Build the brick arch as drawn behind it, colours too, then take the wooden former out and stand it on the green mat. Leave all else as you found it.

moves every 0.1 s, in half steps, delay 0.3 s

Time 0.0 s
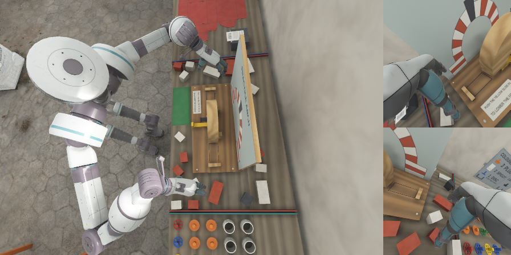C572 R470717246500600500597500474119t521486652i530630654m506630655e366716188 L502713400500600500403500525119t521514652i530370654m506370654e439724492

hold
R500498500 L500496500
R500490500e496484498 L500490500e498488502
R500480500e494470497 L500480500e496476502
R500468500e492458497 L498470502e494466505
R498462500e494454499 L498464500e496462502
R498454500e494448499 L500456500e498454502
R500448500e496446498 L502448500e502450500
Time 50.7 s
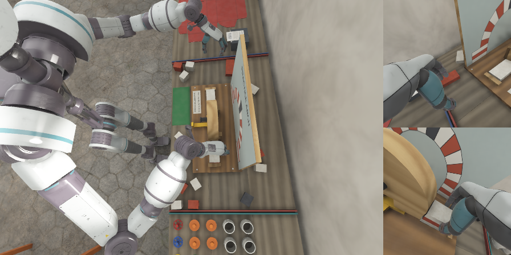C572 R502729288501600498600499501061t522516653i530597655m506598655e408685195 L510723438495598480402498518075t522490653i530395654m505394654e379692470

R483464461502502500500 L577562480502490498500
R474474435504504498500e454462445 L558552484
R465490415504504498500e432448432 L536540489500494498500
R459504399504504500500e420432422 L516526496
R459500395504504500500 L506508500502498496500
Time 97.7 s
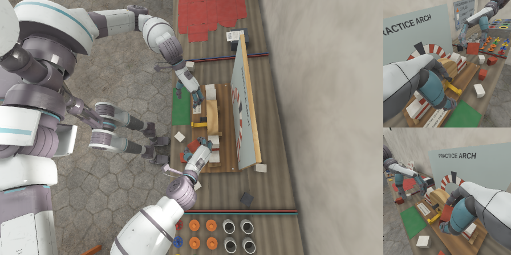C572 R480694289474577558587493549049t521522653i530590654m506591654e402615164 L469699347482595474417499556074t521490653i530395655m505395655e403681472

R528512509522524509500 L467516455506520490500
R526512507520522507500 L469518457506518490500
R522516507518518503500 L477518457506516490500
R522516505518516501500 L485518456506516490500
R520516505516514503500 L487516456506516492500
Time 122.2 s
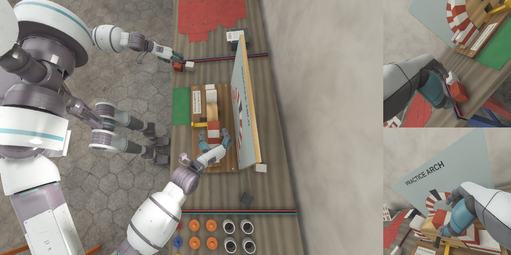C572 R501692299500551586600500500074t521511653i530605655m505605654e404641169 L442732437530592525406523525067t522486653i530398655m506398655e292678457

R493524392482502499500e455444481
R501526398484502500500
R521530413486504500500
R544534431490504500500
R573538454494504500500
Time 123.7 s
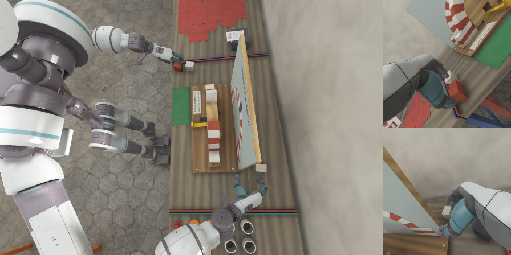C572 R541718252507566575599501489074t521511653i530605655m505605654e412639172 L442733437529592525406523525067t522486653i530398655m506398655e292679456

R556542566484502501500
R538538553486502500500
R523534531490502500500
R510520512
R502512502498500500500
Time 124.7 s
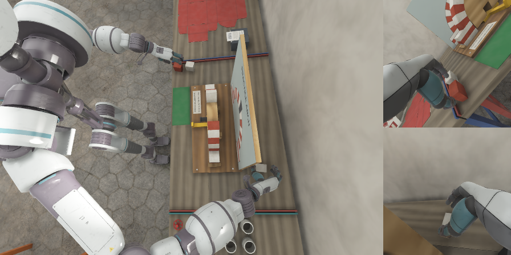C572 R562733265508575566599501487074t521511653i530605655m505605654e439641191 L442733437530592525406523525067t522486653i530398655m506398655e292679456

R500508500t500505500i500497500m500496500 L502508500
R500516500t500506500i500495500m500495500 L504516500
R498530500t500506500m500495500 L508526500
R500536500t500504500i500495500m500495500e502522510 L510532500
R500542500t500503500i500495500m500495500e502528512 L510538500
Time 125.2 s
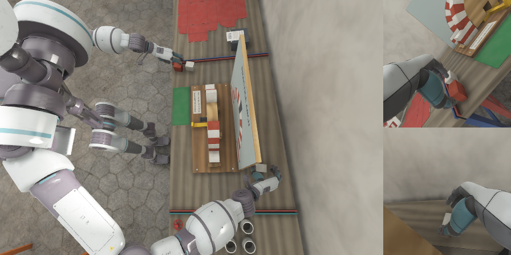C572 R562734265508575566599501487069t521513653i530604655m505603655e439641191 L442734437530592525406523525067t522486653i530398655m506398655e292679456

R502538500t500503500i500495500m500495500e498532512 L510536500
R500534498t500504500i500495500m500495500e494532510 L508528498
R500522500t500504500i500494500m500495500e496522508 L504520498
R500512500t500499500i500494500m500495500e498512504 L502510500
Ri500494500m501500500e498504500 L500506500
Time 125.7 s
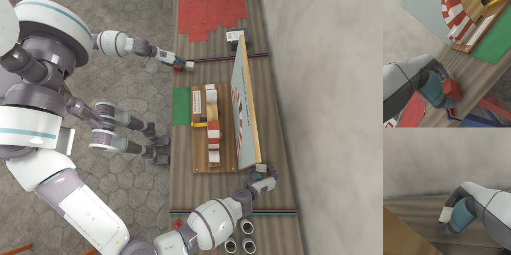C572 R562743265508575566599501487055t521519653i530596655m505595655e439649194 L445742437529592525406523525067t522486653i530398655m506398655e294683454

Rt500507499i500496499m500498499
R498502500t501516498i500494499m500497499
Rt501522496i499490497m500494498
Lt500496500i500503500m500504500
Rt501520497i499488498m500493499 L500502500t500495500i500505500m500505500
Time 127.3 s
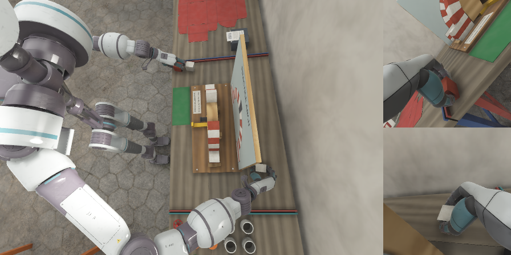C572 R561745265508575566599501487049t522521653i530590655m505591655e438652195 L445745436529592525406523525052t521478653i530407654m506405654e294685452

R496444492502500498500 L500470500
R487422480504498496500 L500450498
R475412471506494494500 L506434492500502500500
R469400461510492492500 L523426479500506500500
R467398455512492492500 L543430469498510500500
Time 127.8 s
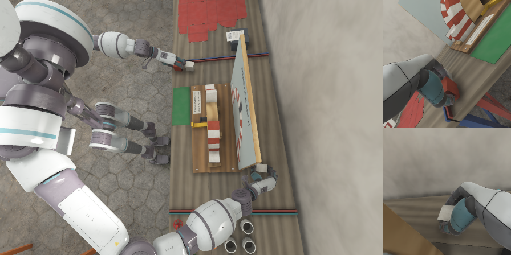C572 R562740265509575566599500487049t521522653i529591655m505591655e438646192 L445742436529592525406523525050t522478653i530408654m505406655e294684453

R467398453514492492500 L565436456494514502500
R467396455514492494500e433494458 L578442446492518504500
R465398457514492494500e439486460 L582442437490518506500
R465396461514494494500e441478464 L576438436488514506500
R453406471512498496500e443470462 L564434432482506509500
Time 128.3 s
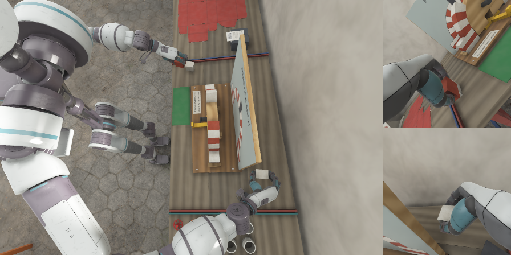C572 R554715256510569572599494492049t521522653i529591655m505591655e423643179 L453726430531593521408524530050t522478653i530409654m505406655e305682464

R447398484512502498500e441452462 L556424428480498509500
R434408502508506502500 L546424427476492511500
R430408516506510502500 L542420427474490511500
R431418522502512502500 L538426433476492511500
R437426524502512502500 L534436441478492509500
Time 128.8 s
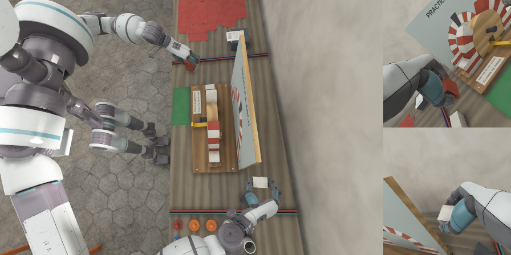C572 R544690248511561579599491493049t521522653i529591655m505591655e407635169 L472710413526596507409522535050t522478653i530409654m505406655e338684477

R443428524502510504500 L532442443480492507500
R443432522504510504500 L532446439482490507500
R441432520502512504500 L532450435484490504500
R437432526502512504500 L536456423488486502500e604544435
R435428534502510502500 L537464409490482500500e611550414
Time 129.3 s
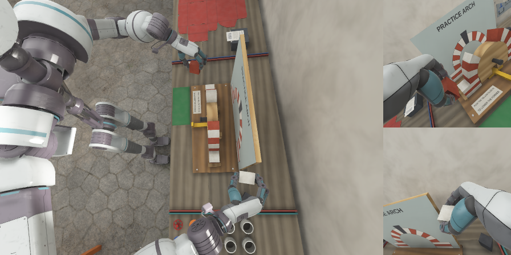C572 R527667253519559578598493482049t521522653i529591655m505591655e390617161 L482691394517598488404519522050t522478653i530409654m505406655e370693470

R441452548504506502500 L539472397494480498500e617550398
R454480563504500504500 L541478391498478498500
R471516581502494504500 L541480391498476498500
R483536595502488502500 L541480393498476496500
R489552602502486504500t501520497m501492498 L535494409500480496500
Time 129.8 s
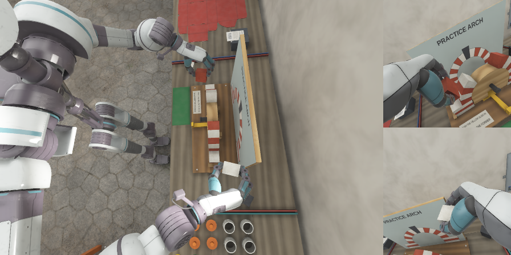C572 R513652260525558577596494473049t521522653i529591655m505591655e381614159 L490682374518597482402519508050t522478653i529409654m505406655e392703454

R487552604502486504500e577524522 L526508429500484498500
R485550605500486502500 L515526460500490498500
R485548605500486502500 L506542486
R485552605500486502500 L502552504
R487552604502486502500 L500550510
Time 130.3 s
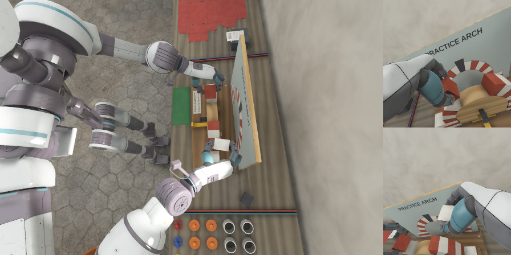C572 R508661283517557580598498481049t521522653i529591655m506591655e394619162 L500680350522596485403521489050t522478653i529409654m505406655e414709428

R489552602502486502500e577546544 L500538506
R489552598502486502500e573544546 L498524502
R491550582500488502500 L500510502
R492554560500492502500
R495552530500496502500
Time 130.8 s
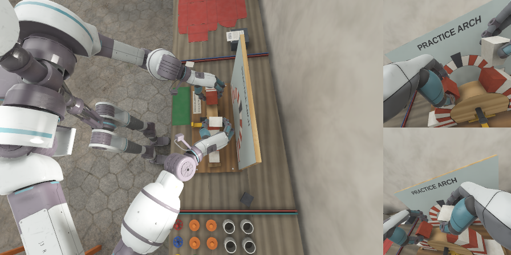C572 R504675310506557582600499493049t521522653i529590655m506591655e414630171 L501691349523596486403522488050t522478653i529409654m505406655e407713428

R496546506
R498532492
R498522490
R500512494
R500504498
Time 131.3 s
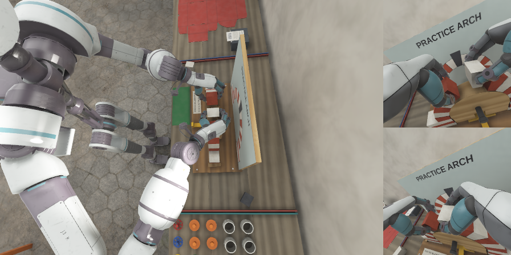C572 R502687323499557582600501500049t521522653i529590655m506591655e423640178 L501693349524596485403522488050t522478653i529409654m505406655e405713429

hold
hold
hold
R500502498 L500504500
R500508496 L500510502502498502500
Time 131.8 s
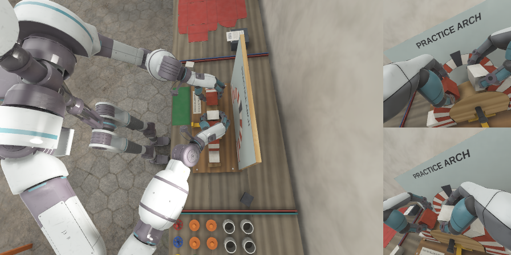C572 R502691322499557582600501500049t521522653i529590655m506591655e422642178 L501693349524596485403522488050t522478653i529409654m505406655e405713429

R500512494 L500514504
R498510494 L500512502502500502500
L500508502
hold
R500500500498500498500
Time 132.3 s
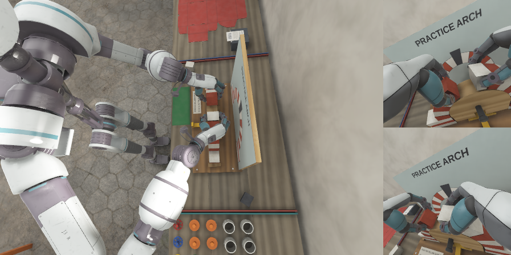C572 R502692321499557582600501500049t521522653i529590655m506591655e421642178 L501695350523596486403521487050t522478653i529409654m505406655e405713429

hold
R500500500500500500500
Rt501510499i500494499m500496499 L500502500t500490499i500506499m500503499
R500498500498500500500t499500500i500499500m500499500 L500502500502500500500t500499500i500501500m500501500
Rt500499500i500501500m500501500 Lt500501500i500499500m500499500
Ri500501500 L500502500502500500500
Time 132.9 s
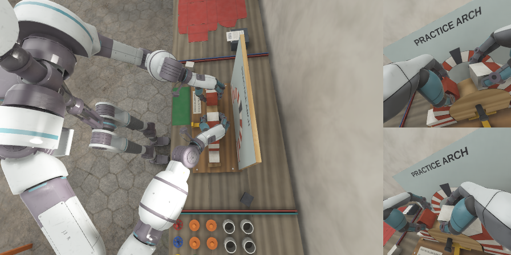C572 R502693321500557582600500500049t521522653i529590655m506591655e421643178 L501696350522597487403521488051t522478653i529408654m505406655e404713429

Rt501500500i500501500m500501500 Lt500501500i500499500m500499500
Ri500501500m500501500 Li500499500m500499500
R500498498t500496500i500505500m500505500 L500496500t500505500i500495500m500495500
R500494496502500500500t501493500i500509500m500508500 L498494500498500500500t500507500i500490500m500493500
R500484488t501491500i500511500m500510500e496480492 L496484502t500508500i500490500m500492500
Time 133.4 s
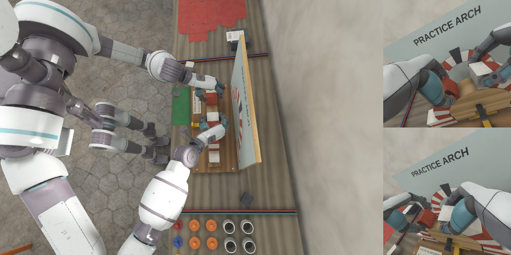C572 R502693321500558581600500500053t520519654i529592655m506593655e421642178 L501696350522597488403521488055t522481654i530406655m505404655e405713429

R499468480t501494500m500508500 L494472506e512490508
R499452466496500500500t500498500 L489464520500502500500e511486520
R492444450490500500500 L481470541500504502500e495484538
R482446437478500499500e461430465 L472492563500508504500e466486561
R472444427464498497500e451432466 L467510585500510506500e439478584
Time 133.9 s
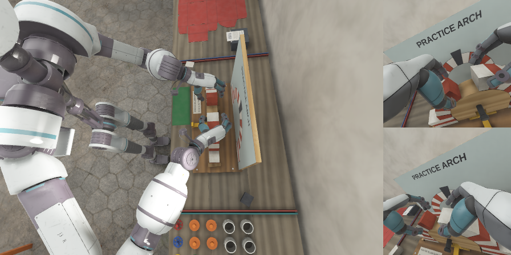C572 R502688318500557582600500500073t521510654i530604655m506604655e420639176 L500692351522597487403521488073t521489654i530395655m505395655e406712429

R467458419454494497500 L461528597500512508500
R471476413452490497500 L459536603502514508500
R489500408458484497500 L461540603502514508500
R509524404466476499500 L463542601502512508500
R527540401474470501500 L465546599502512508500
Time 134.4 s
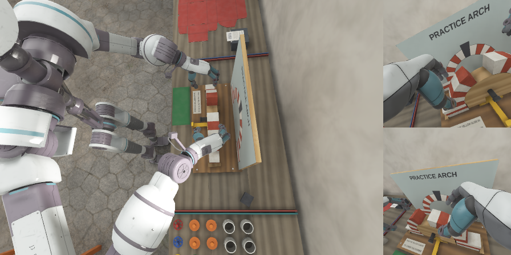C572 R496677299500577564600499502074t521511654i529605655m506605655e410622168 L492693369517598486401516496074t522489654i530395655m505395655e395707446

R537550401478466501500 L467550597502512508500
R541552401480466501500 L467550597502512508500
R541554403480466501500e506498502 L467552597500512508500
R539554405480466499500e514498506 L467554597500512508500
R539554405480464497500 L467558595502510506500
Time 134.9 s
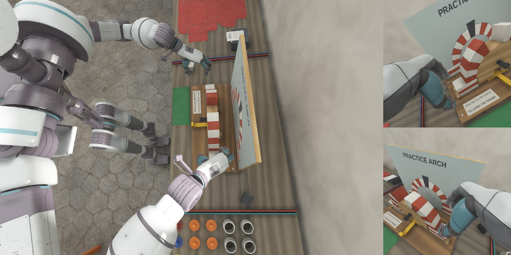C572 R500685274489590541597501525074t521511654i529605655m506605655e401616164 L482705395509599486401510508074t522489654i530395655m505395655e369694470

R539556405480466497500 L469560593502510506500
R541556407482466495500 L469562591502510506500
R549558416482466491500 L471562587504510506500
R560564432482466487500 L473564581504510506500
R572568448484466485500e563522530 L478558567502508506500
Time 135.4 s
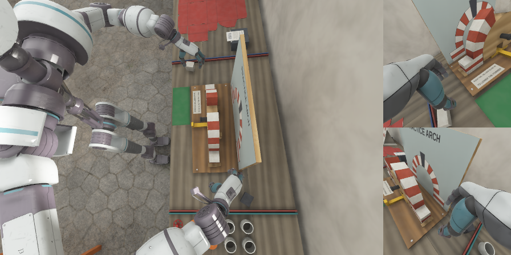C572 R509699249480596522585506552074t521511654i529605655m506605655e404617165 L473719419501599487402504518074t522489654i530395655m505395655e347676483

R581570459485464480500 L485548546500506504500
R583572467489466480500 L493534524
R577572472491468480500 L498518510
R561566476493474482500 L498508500502500500500
R542556485494482486500
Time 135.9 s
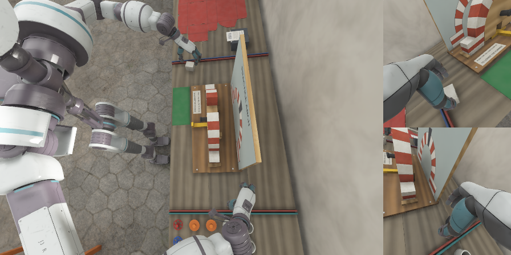C572 R526716233488599504566505575074t521511654i529605655m506605655e417623171 L467733436497599489403500526074t522489654i530395655m505395655e338666488

R522538491496490492500
R508520498
Re502496502
hold
R500500500
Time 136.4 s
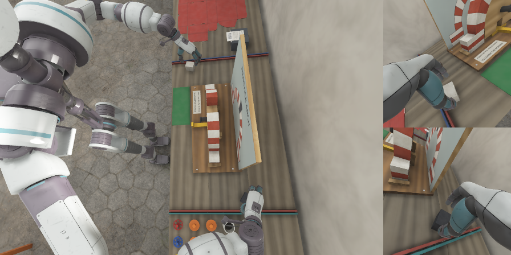C572 R538730228498600499552502585074t521511654i529605655m506605655e428634180 L467735437496599489403499526074t522489654i530395655m505395655e338666488

R500502500
hold
R500500500t500501500i500499500m500498500 L502500500t500498500i500502500m501502500
R500508500500502498500t500505500i500496500m500495500 L502508502t500495500i500505500m501505500
R500518498m500495500 L500520502m500506500
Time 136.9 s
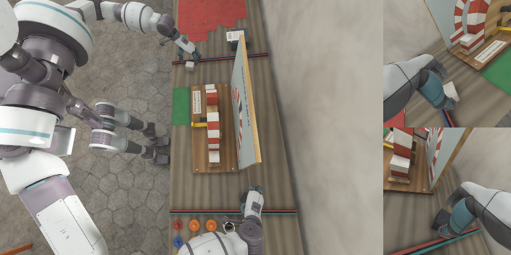C572 R538731228498600499552502585074t521511654i529605655m506605655e428634180 L467735437496599489403499526074t522489654i530395655m505395655e338666488

R498530498i500496500m500494500 L500534502t500496500i500505500m500506500
R500534498t500503500i500495500m500494500 L502540500t500497500i500505500m500506500
R500532500t500503500i500495500m500494500 L502538500t500497500i500505500m500506500
R502524500500502498500t500504500i500495500m500494500 L500528500t500496500i500505500m500506500
Rt500504500i500494500m500494500 L500516500t500496500i500505500m500506500
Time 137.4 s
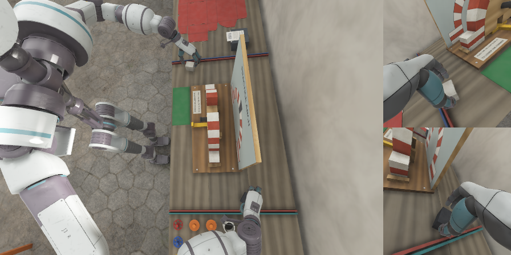C572 R538735228499600499553501585064t521515654i529600655m506599655e428635181 L467740437496599489403499526062t522484654i530401655m506402655e338668487

Rt500504500i500494500m500494500 Lt500496500i500505500m500506500
Rt500504499i500494499m500499499 Lt499500500i500505500m500501499
Rt500500499i500498500m500498499 L498500500i500505500
Rt500507499i500495499m500496498 Lt500492499m500504499
Rt501515498i500491498m500493498 Lt501484498i500507499m500507499
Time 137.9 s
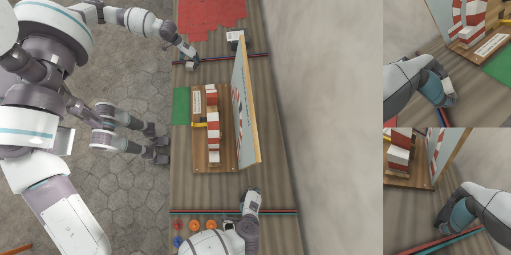C572 R538739228500600499554501584051t522519654i529591655m506591656e428638182 L467744437497599489403499526051t522481654i530409655m506409655e338671485

Rt501521497i500488497m500492498 Lt502478496i500510497m500508498
R500500500
L500498500t502479497i500512498m500509498
Rm501492498 L502486500i500513498m500510498
Ri500488498 L502468496498498500500
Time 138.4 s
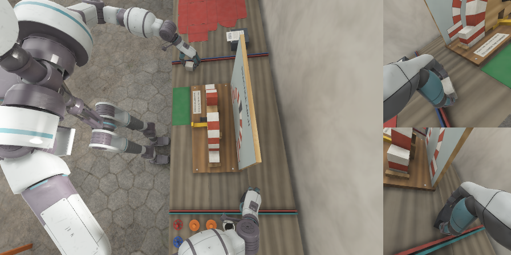C572 R538739228500600499554501584049t521521653i529589654m505590654e428638182 L467745437496599489403499526049t522479653i530410654m506410655e338671485

L505448484
L511434470496496502500
L520424447496494504500
L530422431494490506500
L535424419492490506500
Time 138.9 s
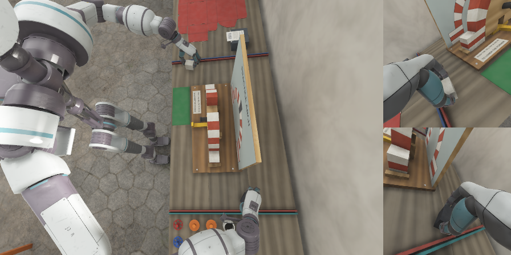C572 R538739228500600499554501584049t522521653i530589654m506590654e428638182 L468737435497599488403500525048t522480654i530411655m505411655e338669486

L539424417492490504500e574538486
L537424417492490504500e579542479
L535424415490488504500e583542475
L533422415490488504500e591540471
L533424415490490504500t500479496e595542463
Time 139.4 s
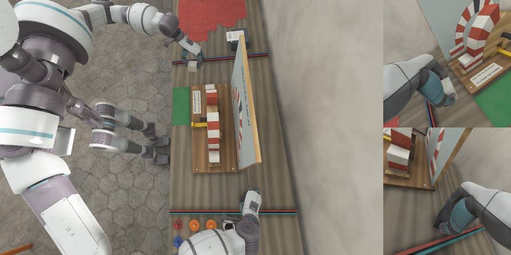C572 R539739228500600499554501584049t521521653i530589654m506590654e428638182 L477716414493598482401496515048t522480654i530411655m505411655e356676484

L533424417492492504500
L533424417492492502500
L533426417490492502500
L533426417490492500500
L535424419490494498500
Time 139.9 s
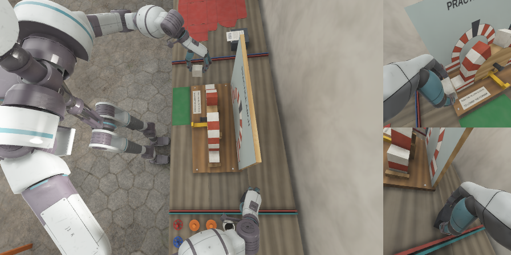C572 R538739228500600499554501584049t521521653i530589654m506590654e428638182 L486697392492596474400494507048t522480653i530411655m505411655e380686475

L535426417490494498500
L535434415490494498500
Rt503520497 L533446411492494498500
L527470403496494496500
L523492397500496494500
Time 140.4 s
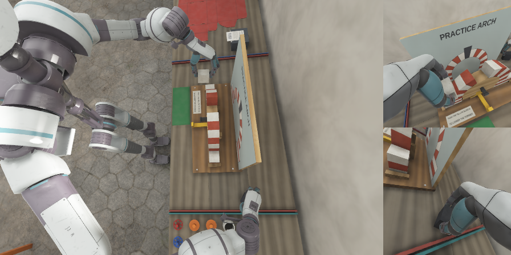C572 R538739228500600499554501584049t521521653i530589654m506590654e428638182 L494680373494594466400494501048t522480653i530411655m505411655e401690464

L519514395502498494500
L517526401502498494500
L512536424502498496500
L508542452502498496500
L503544484
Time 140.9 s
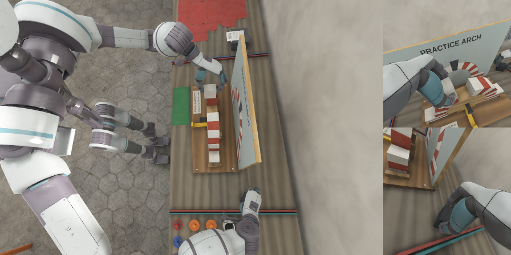C572 R538739228500600499554501584048t522521653i530590654m506590654e428638182 L501677348498593464400497498048t522480653i530411655m505411655e422694445

R498500500 L500544504
L500532512
L500520510
L500508504
hold
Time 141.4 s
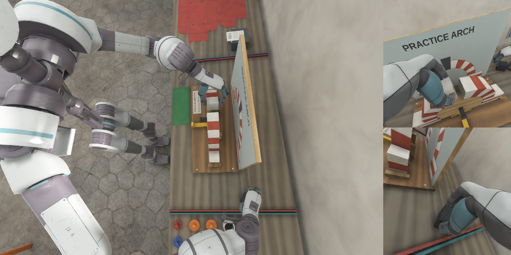C572 R538739228500600499554501584048t522521653i530590655m506590654e428638182 L503688340501594465400500497048t522480653i530411655m505411655e421699437

hold
hold
L500502502
L500506502
L498510504502500500500
L498510506
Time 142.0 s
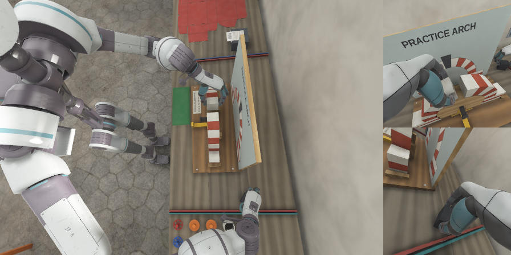C572 R538739228500600499554501584048t522521653i530590655m506590654e428638182 L503689341501594465400500497048t522480653i530411655m505411655e419700438

L498510506502502498500
Rt500520497m500493499 L498508504502502498500
hold
hold
hold
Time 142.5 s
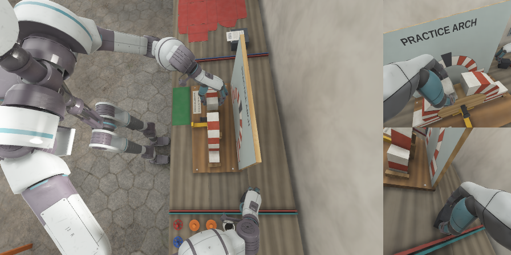C572 R538739228500600499554501584048t522521653i530590655m506590654e428638182 L502692342501594466400500498048t522480653i530411655m505411655e417700440

R498486500 L500502500502500500500t500489499i500506499m500504499
R494470504 Lt500499500i500501500m500501500
R484448512500502500500e483464479 L500500500502500500500t500501500i500499500m500499500
R471434523498504498500e471452471
R453426539498506496500e459448463 Lt500500499i500499500m500499500
R444420550498508496500e449448462 Lt500501500i500499500m500499500
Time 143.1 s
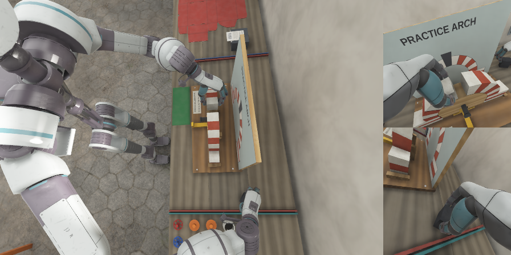C572 R538737228500600499554501584049t522521653i530590655m506590655e427637181 L502692342501595467400501498050t522481653i530411655m505411655e417700440

R434426554498508496500e449454466 L498500500t500504500i500495500m500495500
R436424556498508494500e449458468 L500492502498500500500t500506500i500490500m500489499
R436422556500510494500e451462472 L498476508t500508500i500489500m500487499
R432428556498510498500 L497470518i500491500
R432422554498508498500 L495464536502502500500t500502500
